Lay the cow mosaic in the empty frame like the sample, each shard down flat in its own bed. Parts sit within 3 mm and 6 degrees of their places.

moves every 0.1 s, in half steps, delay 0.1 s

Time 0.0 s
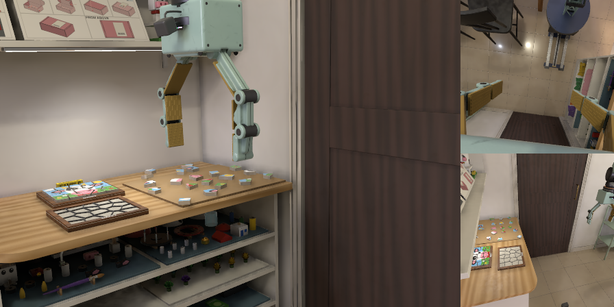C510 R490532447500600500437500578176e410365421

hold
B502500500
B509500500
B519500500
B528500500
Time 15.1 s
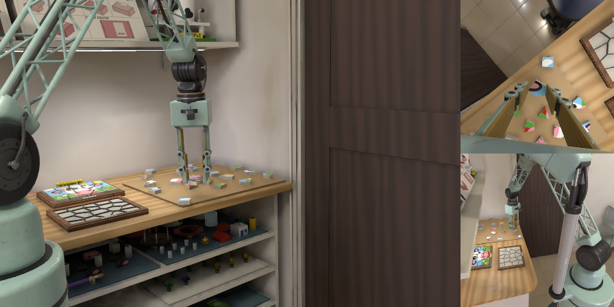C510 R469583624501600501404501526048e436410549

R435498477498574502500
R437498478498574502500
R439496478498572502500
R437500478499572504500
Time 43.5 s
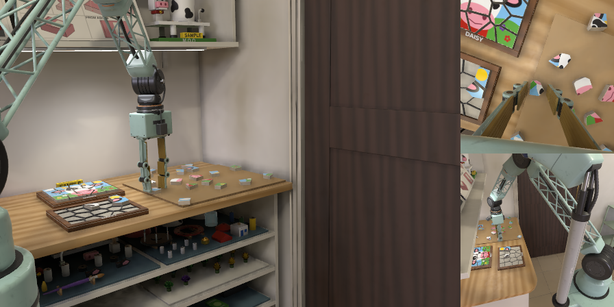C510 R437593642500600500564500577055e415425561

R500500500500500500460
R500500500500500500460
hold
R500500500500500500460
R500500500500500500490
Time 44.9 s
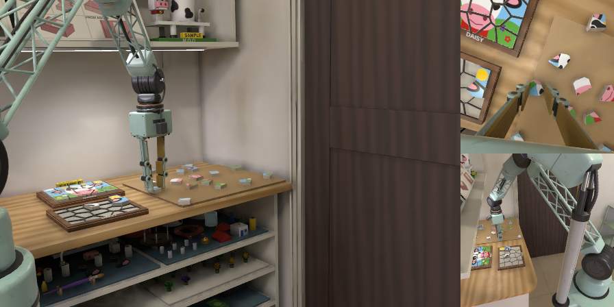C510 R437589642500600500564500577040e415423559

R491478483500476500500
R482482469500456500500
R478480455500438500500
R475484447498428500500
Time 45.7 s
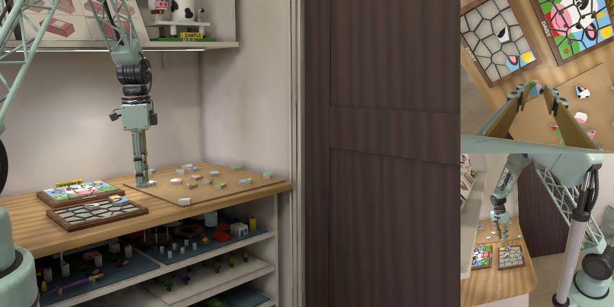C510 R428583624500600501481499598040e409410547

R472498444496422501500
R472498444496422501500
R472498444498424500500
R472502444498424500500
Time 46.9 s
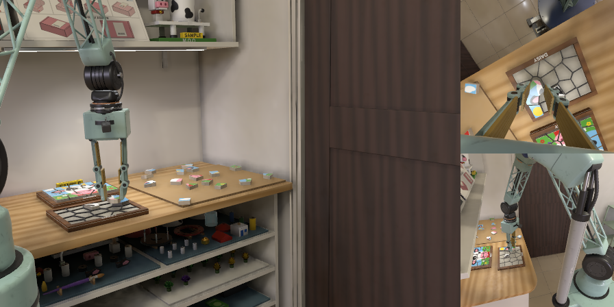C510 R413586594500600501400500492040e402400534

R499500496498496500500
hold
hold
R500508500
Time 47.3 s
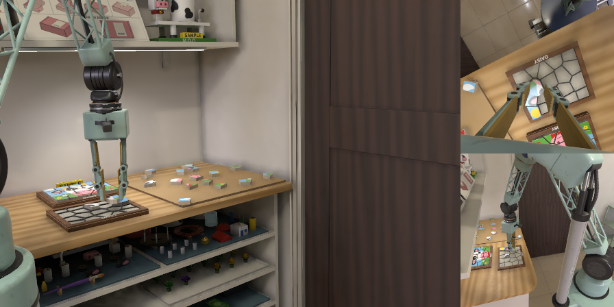C510 R413586593499600500400499490040e402400534

R500518500
R500522500
R500520498
R500516500
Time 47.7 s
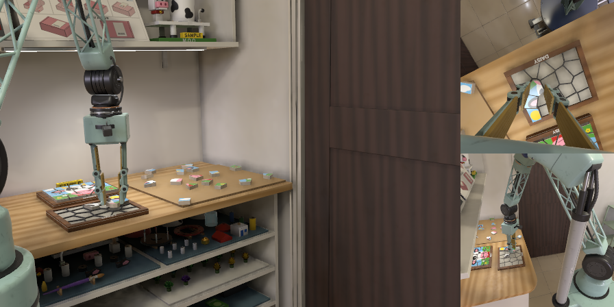C510 R413590593499600500400499490040e402402537

R500512500
R500506500
hold
hold
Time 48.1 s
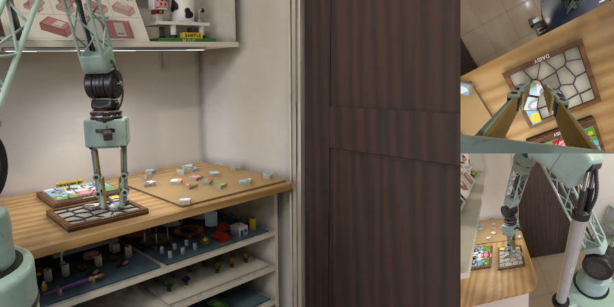C510 R413592593500600500400500490040e402403538

R500500500500500500510
R500500500500500500506
hold
hold
R500498500
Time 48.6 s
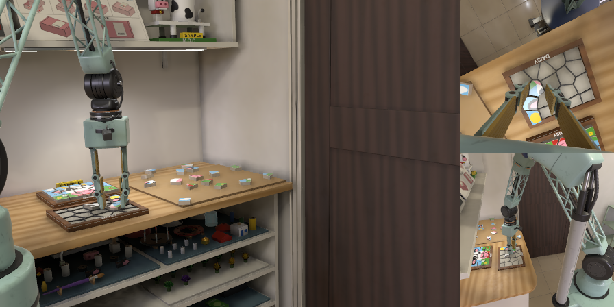C510 R413592593500600500400500490046e402403539

R500486500
R501474504500500500468
R506476534
R512490561
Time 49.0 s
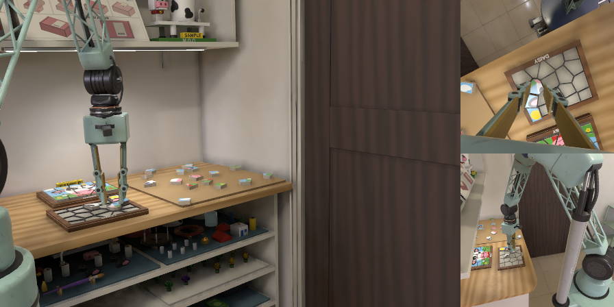C510 R413587595500600500400500490024e402401536

R513502563
R509506543
R504508524
R501512508
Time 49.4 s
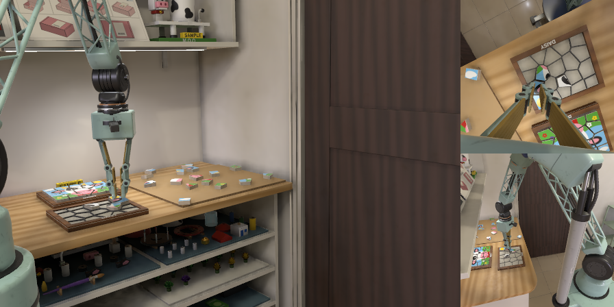C510 R415588605500600499400499490014e403406542

R500510500
R500510498
R500506498
R501506496
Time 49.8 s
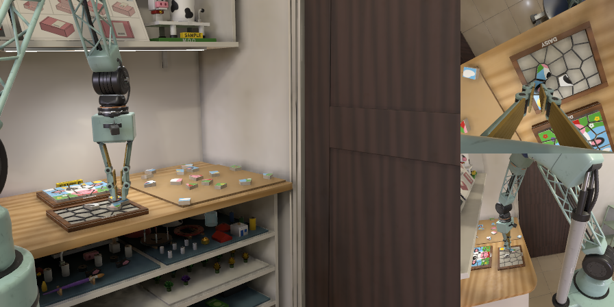C510 R415590605500600500400500490014e403406542

R501506494
R503506491
hold
hold
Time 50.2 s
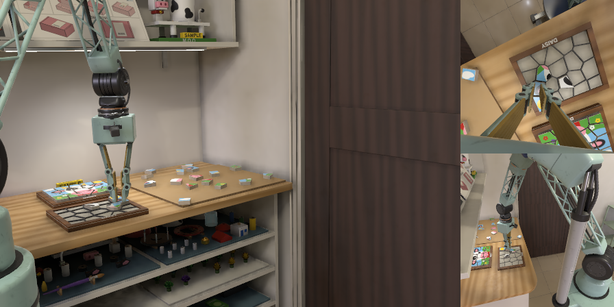C510 R416591604500600500400500490014e404406543

R498502500
R500504500
R500504500
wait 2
R500490500
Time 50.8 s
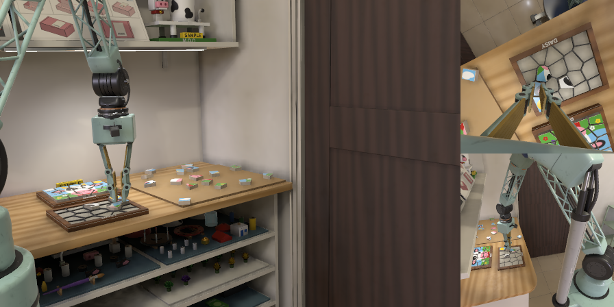C510 R416591604500600500400500490014e404406543

R501480504500500500505
R507482517502500500500
R515494538504500499509
R528500570506502501500
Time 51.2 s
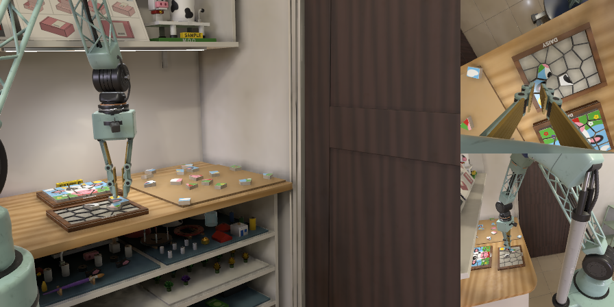C510 R418588610500600502400500491023e404406542

R539500599508504501504
R548500614510506498500
R551500619512506498504
R555500620514504498500
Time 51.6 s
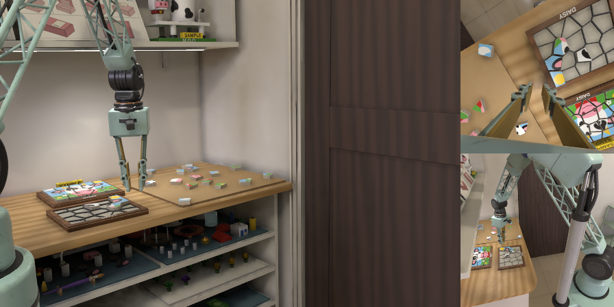C510 R426588630500600506400500494031e409414551

R557502622514504498505
R557500620514506498500
R557500620516506497504
R559500620516506497500
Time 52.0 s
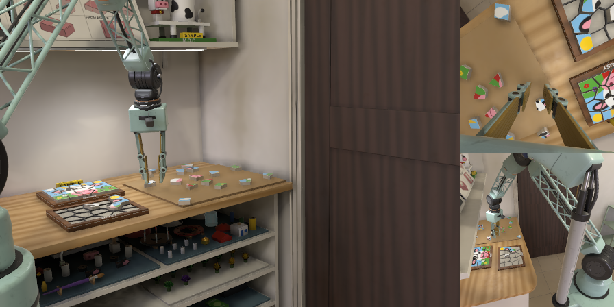C510 R438588656501599512400501498041e415425561

R559500620516504497504
R559500620516504497500
R559500618518506497504
R558502614518506497500
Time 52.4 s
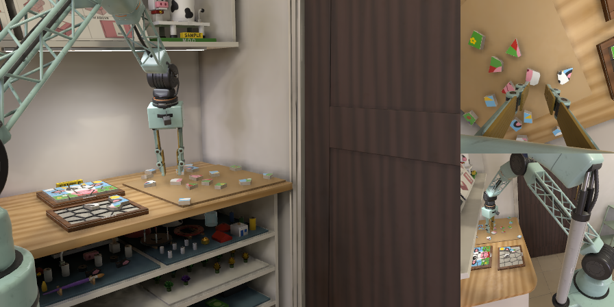C510 R451587681501598519400501501049e421439571

R558500612516504497505
R555502610516504499500
R551502609516506499504
R549502607516506497500
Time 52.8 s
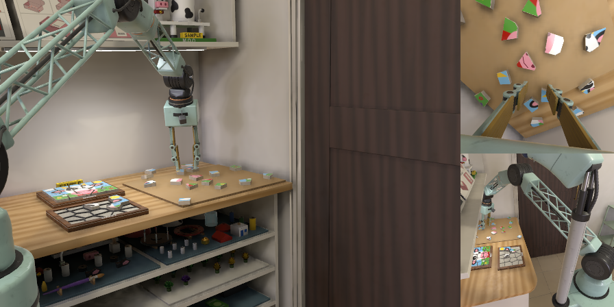C510 R463587707502596526400500506058e428456580

R545502608516504497504
R538502605516504497500
R528502603516504497504
R495502602516504497500
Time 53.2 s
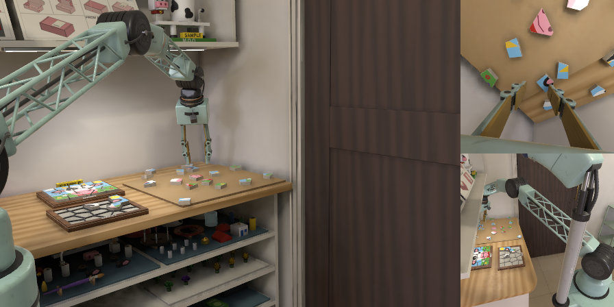C510 R470587725503595532400500508066e432480590

R464502599516504499500
R439502579516504499500
R432502552514504498500
R444498528512504498500
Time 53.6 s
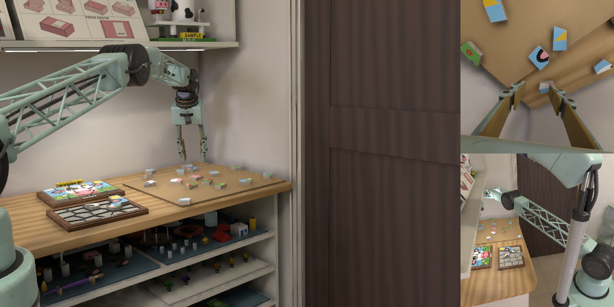C510 R460588741504592538401500511066e426494596

R466496514
R487498506
R494500503
hold
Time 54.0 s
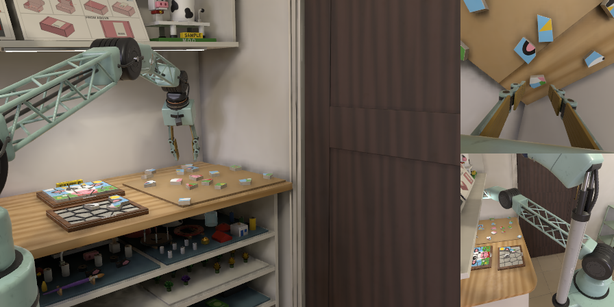C510 R455587743505591541401500512066e422490596

R500500500502500500500
hold
hold
hold
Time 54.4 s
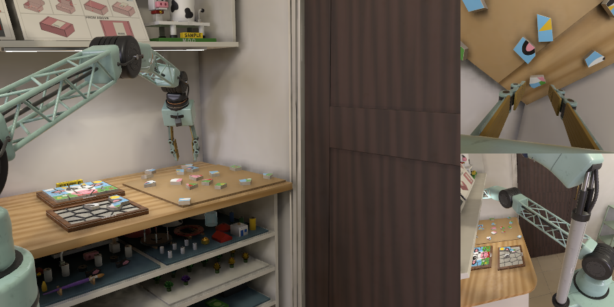C510 R455587743505591542401500512066e422489595

hold
R500514500500502500500
R500528498
R500538498500502500500
R500532500
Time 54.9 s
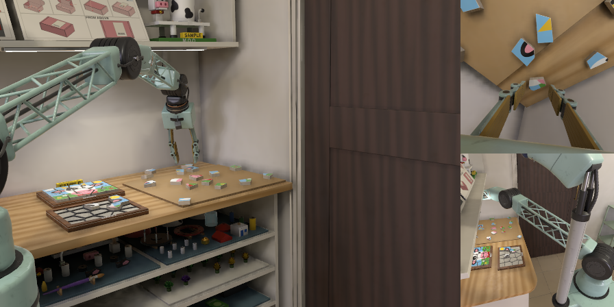C510 R455592743505591541401500513066e422491596

R500522500
R500510500
hold
hold
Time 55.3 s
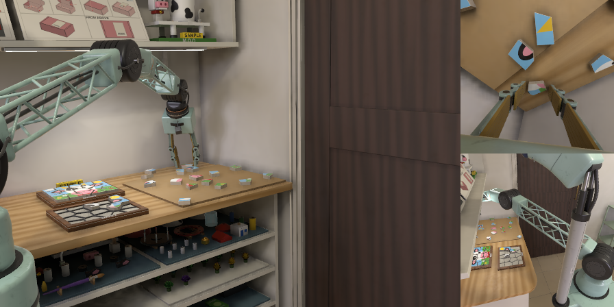C510 R455595743506591542401500513066e422492596

R500502500500500500460
R500502500500500500460
R500500500500500500460
R500500500500500500460
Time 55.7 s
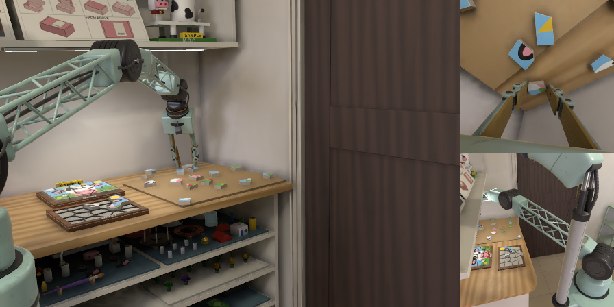C510 R455595743506591542401500513051e422492596

R500500500500500500490
R500500500500500500490
R500500500500500500490
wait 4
R500474500
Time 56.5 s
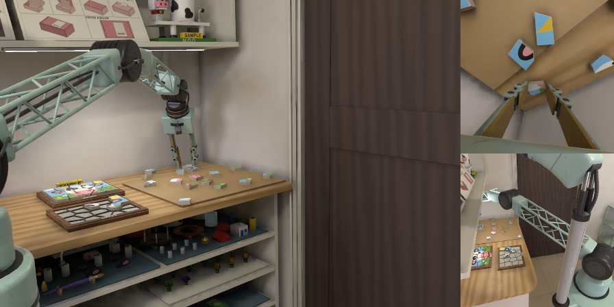C510 R455595743506591541401500513050e422492596

R502454500
R512452498
R530472497
R561482490
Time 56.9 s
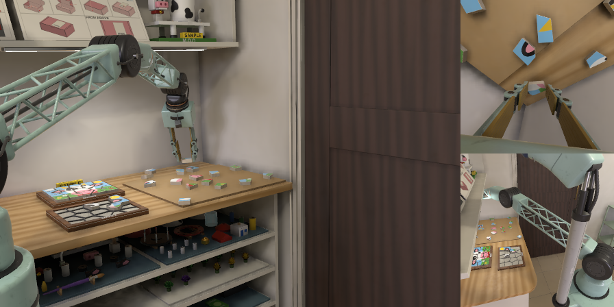C510 R458587742506591541401500514050e423489595

R583480478
R572488457
R546496437
R515496422
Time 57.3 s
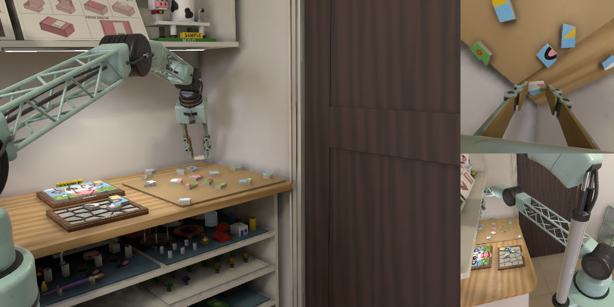C510 R471585736505591542401499513050e432480589

R491498414
R470498408
R457500400
R447500393
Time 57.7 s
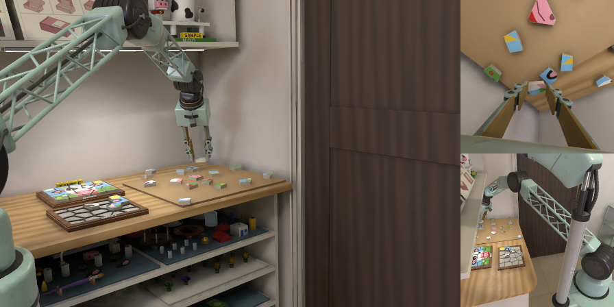C510 R469585718506589544401500514050e429454578

R442502388
R437502383
R433502382
R433502384
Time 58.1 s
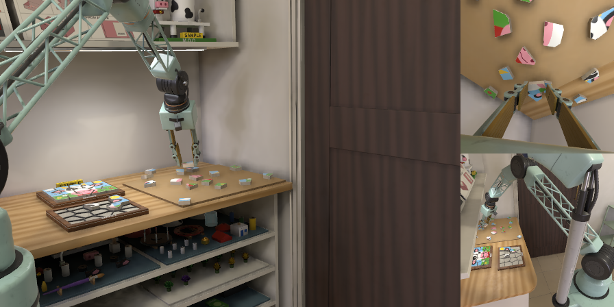C510 R457584694507589545401501514050e422434566

R433502384
R433504384
R433508384
R441512390
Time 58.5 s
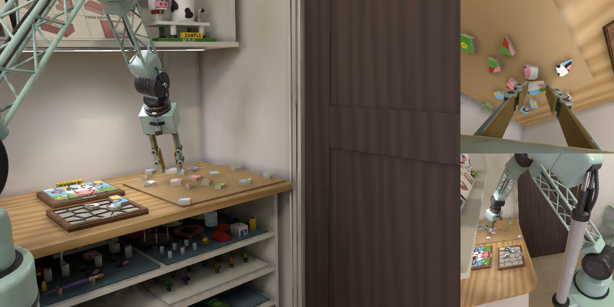C510 R443584669507589544401501514050e415419555

R449516405
R459518426
R472518452
R483518472
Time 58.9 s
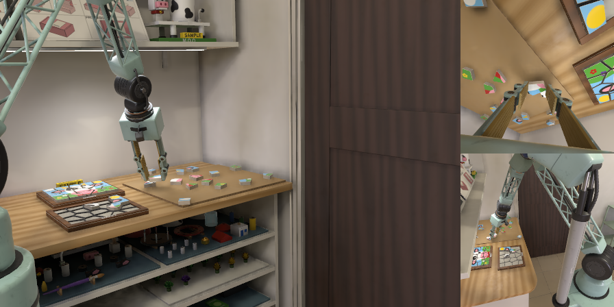C510 R434587650507590543401501514050e411413549

R494524487
R499528496
R500524502
R498514500
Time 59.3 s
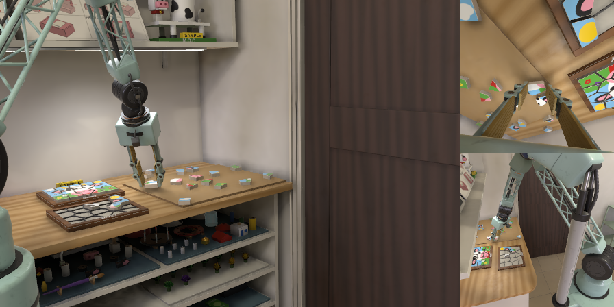C510 R433592647506591541401500514050e412415552

R498506500
R500504500500500500512
hold
hold
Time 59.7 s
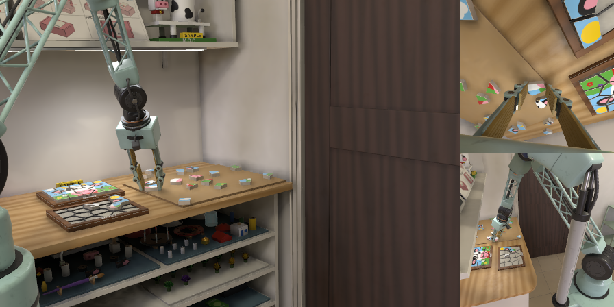C510 R432593647506591541401500513054e412416552

hold
R498500500
hold
R500498500498500500500
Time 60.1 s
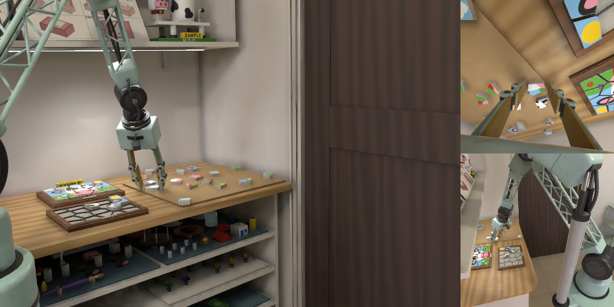C510 R432593647506591541401500513063e412416552

hold
hold
hold
R498500502496500501500
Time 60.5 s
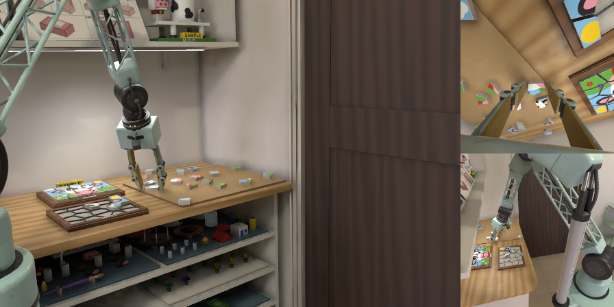C510 R432593647505591541401500513063e412416552

R498500502494500501500
R500500502492500501500
R500498502490500502500
R501498504488500502500
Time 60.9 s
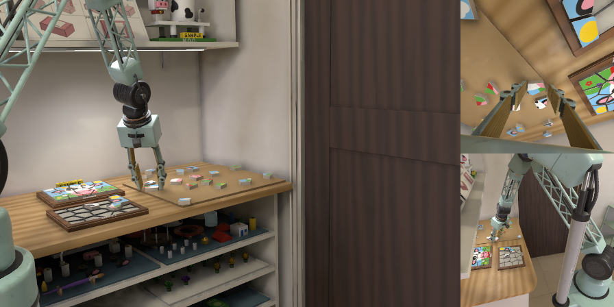C510 R432593648504594535401499513063e412416553

R501500504484500501500
R503500504478500502500
R503500504476500502500
R501500506474500502500
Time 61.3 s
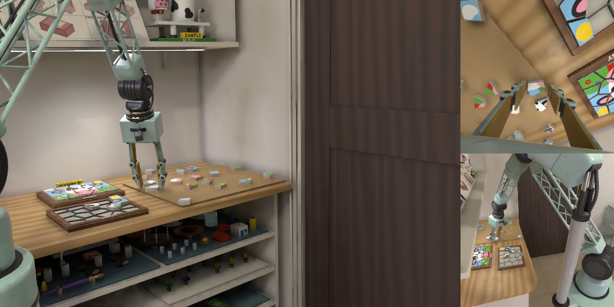C510 R433592649503597522401500513063e412420556

R499500506472500503500
R501500506472500503500
R501502506474500504500
R499500504482500503500
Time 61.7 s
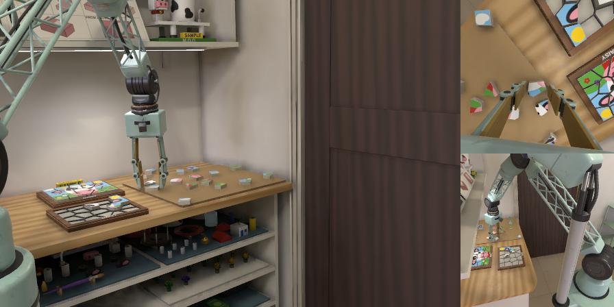C510 R433592650500600502401500513063e413427563

R498502502
hold
hold
hold
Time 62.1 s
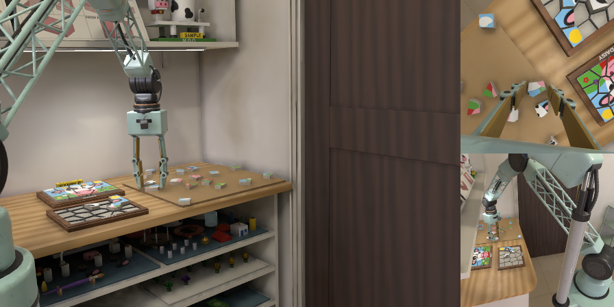C510 R433592650500600499401500513063e413429565

hold
R500502500
R500504500500498500460
R500504500500498500460
R500502502500498500460
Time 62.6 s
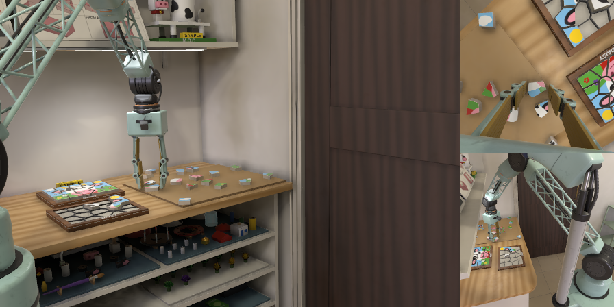C510 R433593650500600499401500512052e413429565

R500500500500500500460
R500500500500500500490
R500500500500500500490
R500500500500500500490
hold
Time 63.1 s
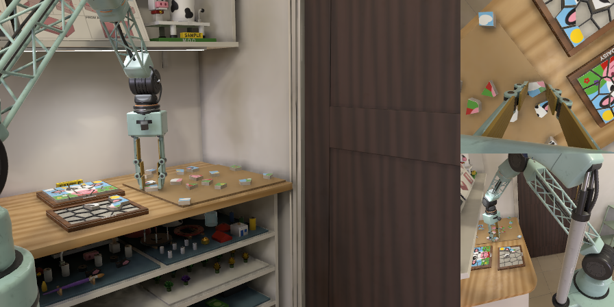C510 R433593650500600499401500512051e413430565

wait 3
R500486500
R500474500
R500474500
R500484502
hold
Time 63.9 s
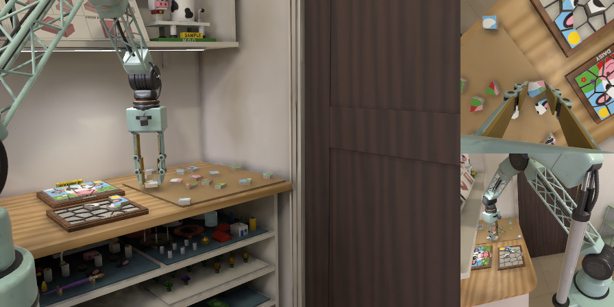C510 R433589650500600499401500512051e412427563

hold
hold
hold
hold
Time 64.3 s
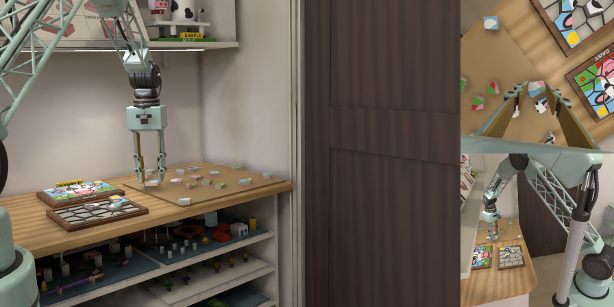C510 R433588650500600499401500512051e412427563

B491500500
B477500500
B462500500
R498498498 B454500501
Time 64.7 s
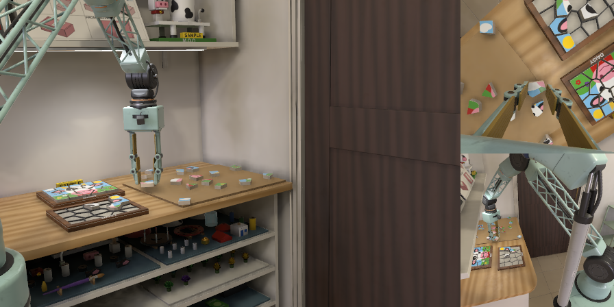C510 R426588645499600499401499512051e406428558

B453500501
B460500500
B473500500
hold
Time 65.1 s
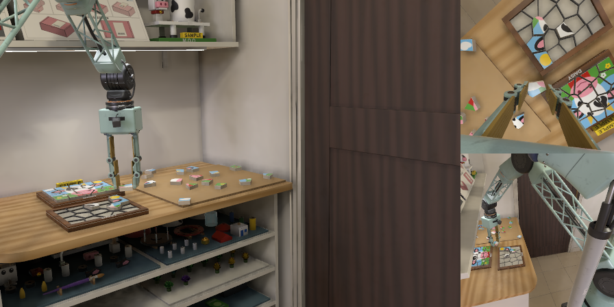C510 R412588634501600500401501512051e392427547

hold
hold
hold
hold
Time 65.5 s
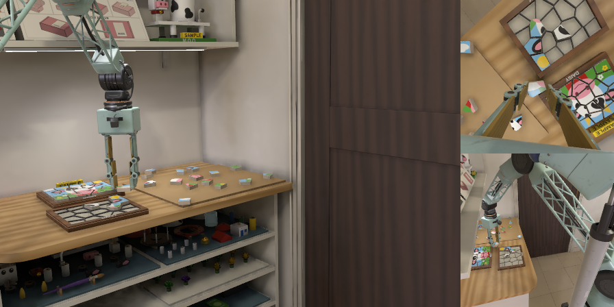C510 R413588634500600499401500512051e392427547

hold
R496488490502490500500
R494476477502476500500
R487470458502456500500
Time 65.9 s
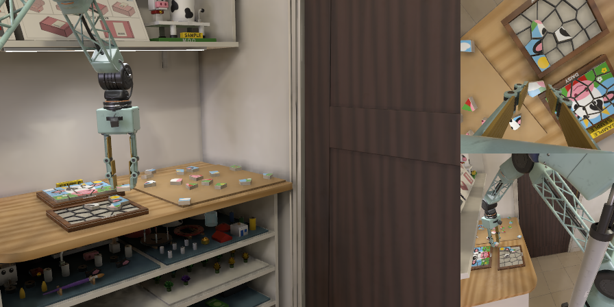C510 R412586632500600500400500504051e392424545

R482478442500438500500
R478486431498428500500
R478494429496426501500
R478500429496426501500
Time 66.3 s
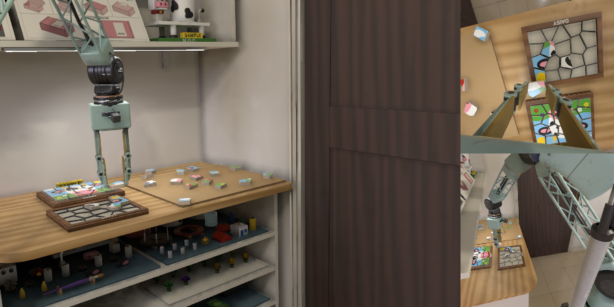C510 R408583618500600502411501455051e389415536

R478500429496424501500
R477498427496424501500
R478498429496424499500
R478502429496424499500
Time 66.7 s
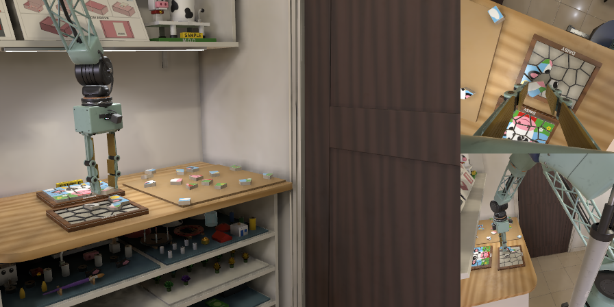C510 R403582603501600501449502414051e386407528

R477504427496424501500
R478508429496424501500
R478510431498428500500
R479514439498436500500
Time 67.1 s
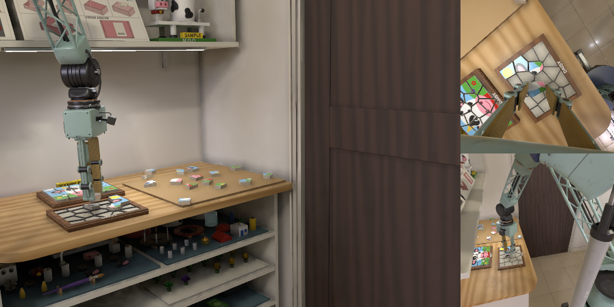C510 R398584588501600501503501400051e384402521

R483510448496446501500
R488506466496462501500
R495504481496478501500
R498502490498490500500
